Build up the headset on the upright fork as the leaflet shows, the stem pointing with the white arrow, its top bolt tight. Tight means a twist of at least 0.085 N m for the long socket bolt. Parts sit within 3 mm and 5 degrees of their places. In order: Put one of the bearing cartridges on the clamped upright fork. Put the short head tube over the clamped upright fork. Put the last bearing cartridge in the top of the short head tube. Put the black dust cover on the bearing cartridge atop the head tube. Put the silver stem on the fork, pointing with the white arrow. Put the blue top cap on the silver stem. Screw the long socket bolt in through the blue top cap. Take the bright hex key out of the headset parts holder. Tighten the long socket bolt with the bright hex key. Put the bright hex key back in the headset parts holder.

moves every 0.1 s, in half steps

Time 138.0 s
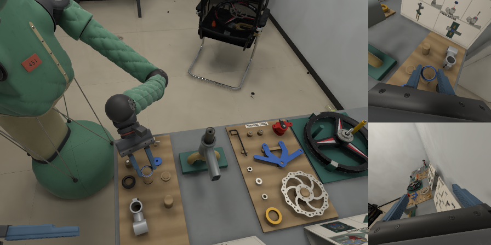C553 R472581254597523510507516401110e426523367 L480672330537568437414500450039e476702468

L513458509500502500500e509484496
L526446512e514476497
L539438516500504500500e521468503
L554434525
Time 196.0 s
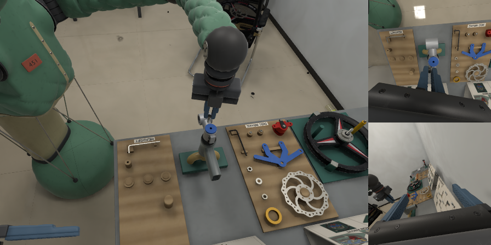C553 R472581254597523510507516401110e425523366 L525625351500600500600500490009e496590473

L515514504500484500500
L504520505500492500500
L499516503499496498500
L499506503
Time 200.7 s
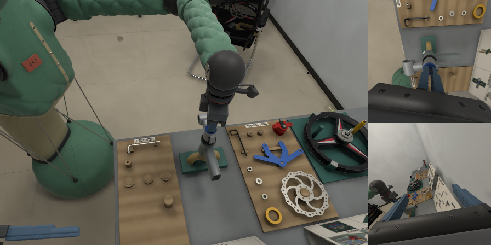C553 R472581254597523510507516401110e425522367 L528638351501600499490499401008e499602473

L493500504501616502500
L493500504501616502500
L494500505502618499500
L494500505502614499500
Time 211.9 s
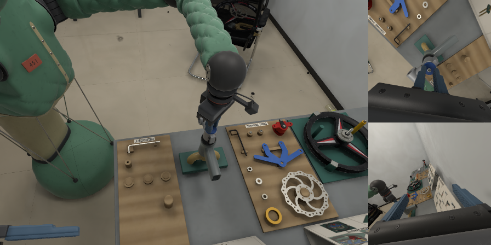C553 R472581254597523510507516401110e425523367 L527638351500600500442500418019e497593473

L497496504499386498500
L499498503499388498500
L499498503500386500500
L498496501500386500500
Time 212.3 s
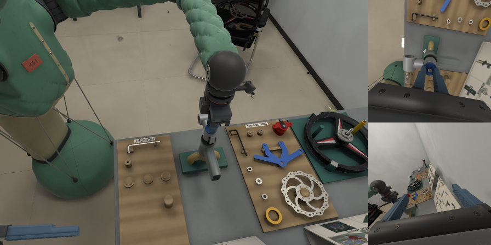C553 R472581254597523510507516401110e425523366 L528638351500600500521500402019e496589474

L496494502500386500500
L497496504500388500500
L497496504500388500500
L499496503500386500500
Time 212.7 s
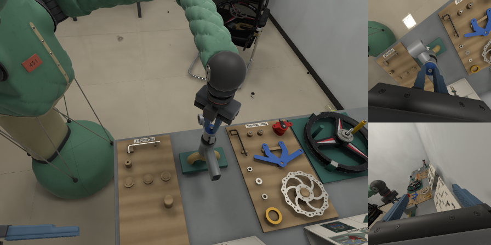C553 R472581254597523510507516401110e425523367 L527639351500600501581500442019e495585473

L499496503500394500500
L499498503500432500500
L498496501499474498500
hold
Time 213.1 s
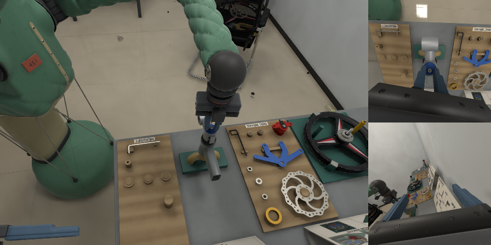C553 R472581254597523510507516401110e425523367 L528638351500600500600500498019e494582473

hold
L497498504498500501481
hold
hold
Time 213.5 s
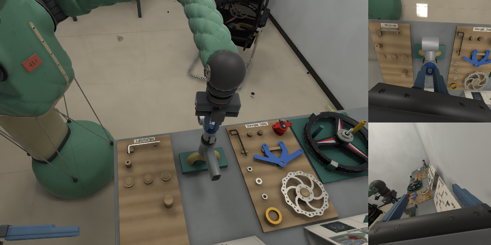C553 R472581254597523510507516401110e425523367 L527638351500600500600500499019e494582474

L499496503500508500500
L497496504500546500500e505516487
L497496504500588500500
L497496504500610500500
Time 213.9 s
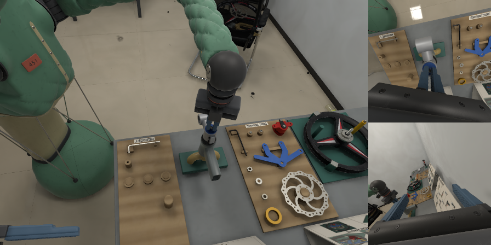C553 R472581254597523510507516401110e425522366 L528639351500600500597500477008e494583474

L497496504500614500500
L497496504500616500500
L497496504500614500500
L497496504500612500500
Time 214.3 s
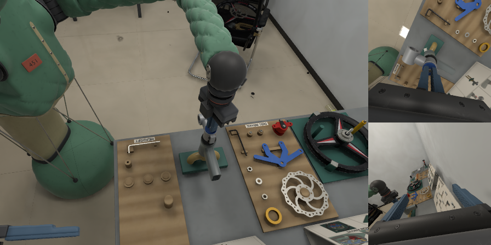C553 R472581254597523510507516401110e425522367 L528639351500600500539500408008e496588474

L497496504500614500500
L497496504500616500500
L497496504500614500500
L497496504500614500500
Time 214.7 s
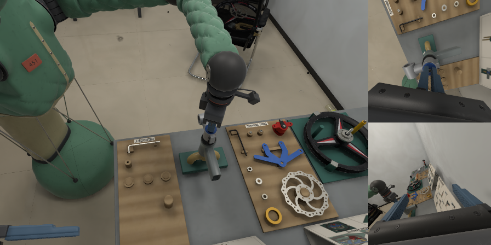C553 R472581254597523510507516401110e425522367 L528639351500600500459500409008e497593474

L497496504498616501500
L497496504500614500500
L497496504500614500500
L497496504500616500500
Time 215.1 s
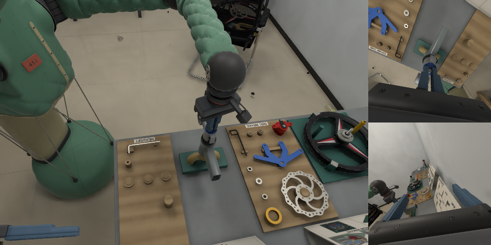C553 R472581254597523510507516401110e425522367 L528639351500600500408500460008e498597474

L497496504500614500500
L497496504500612500500
L497496504500614500500
L497496504500612500500
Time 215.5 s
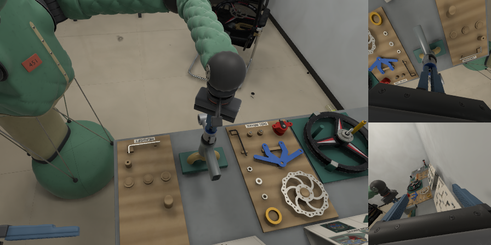C553 R472581254597523510507516401110e425522367 L528639351500600500413500549008e499600473

L497496504500616500500
L497494504500612500500
L497494504500614500500
L497494504500614500500
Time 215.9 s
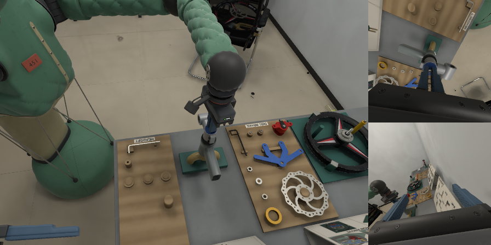C553 R472581254597523510507516401110e425522367 L528639351500600500479500598008e499603473

L497494504500612500500
L497494504500614500500
L497494504500614500500
L497494504500614500500
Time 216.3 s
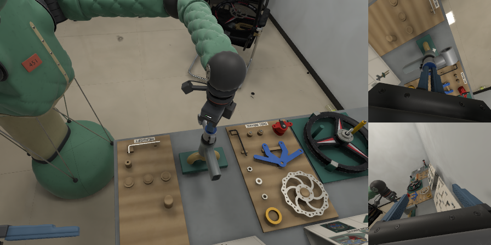C553 R472581254597523510507516401110e425522367 L528639351500600500558500581008e499605473

L497494504500606500514
L497494504500568500511
L497494504500524500500
L497494504500504500500
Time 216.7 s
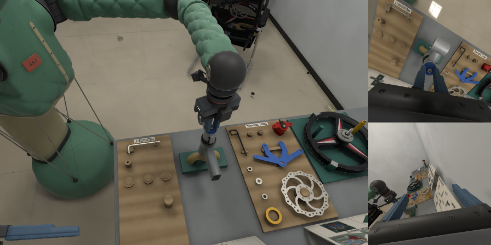C553 R472581254597523510507516401110e425522367 L527638351500600500590500543022e500606473

L499498503500492500500
L499498503500452500500e497496490
L498498501500412500500
L498496501500390500507
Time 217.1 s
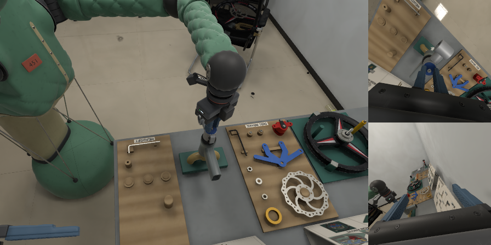C553 R472581254597523510507516401110e425523366 L528638351500600500572500569019e499604473

L499496503500388500500
L499496503500386500500
L497496504500384500500
L497498504500384500500
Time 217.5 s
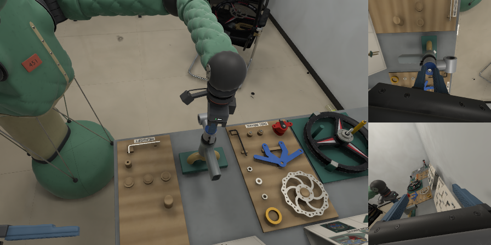C553 R472581254597523510507516401110e425523367 L528638351500600500508500600019e499602473

L499496503500386500500
L499496503500388500500
L497496504500388500500
L497496504500386500500
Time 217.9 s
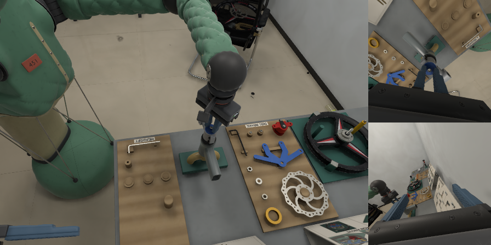C553 R472581254597523510507516401110e425523367 L528639351500600500424499565019e499600473

L498496501499388498500
L498496501499386498500
L497498504500386500500
L497496504500388500500e496494493
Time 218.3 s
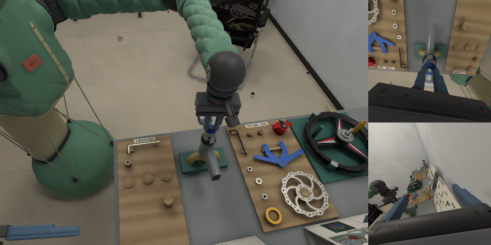C553 R472581254597523510507516401110e425523367 L528638351500600500400500498019e498598473

L499496503500388500500
L499496503500388500500
L499498503500384500500
L499496503500386500500
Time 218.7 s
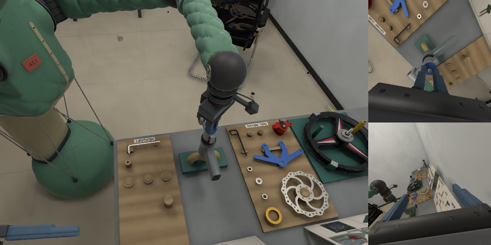C553 R472581254597523510507516401110e425522366 L528639351500600500434500425019e498594474

L497496504500388500500e495486489
L496496502500386500500
L498494501500388500500
L499496503500384500500
